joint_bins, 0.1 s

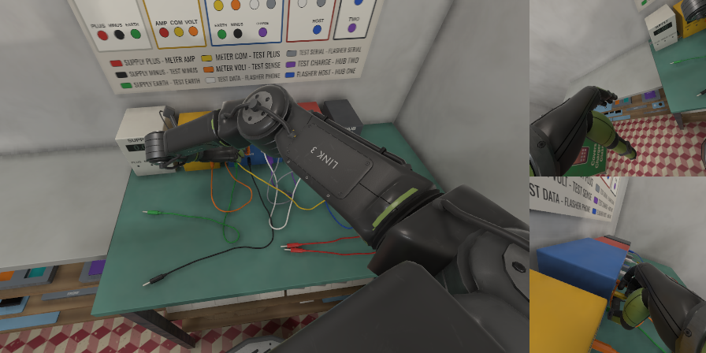R joints 86 0 -127 49 -109 108 -15, 583 -217 77, 26 -47 -84, -34 -86 37, 9, tips 18 30 106, 18 64 107, 6 43 71, -10 40 65, -22 39 58. L joints 111 96 -86 142 81 -81 46, 332 328 258, 0 0 -100, -100 0 0, 96, tips 15 12 123, 21 -106 124, 4 -106 125, -13 -107 122, -28 -104 102. Torso joints 460. Base. Head -29 49. Camera 90 -35 575, 57 -32 -76, -49 -87 0

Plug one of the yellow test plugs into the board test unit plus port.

131 129 129 134 129 131 130 15 128 131 127 129 125 127 128 128 128 128 128 127 128 128 128 128 128 128 128 128 128 128 255 128 128 128 128 128 128 128 128 128 128 128 128 128 128 128 128 128 128 128 128 128
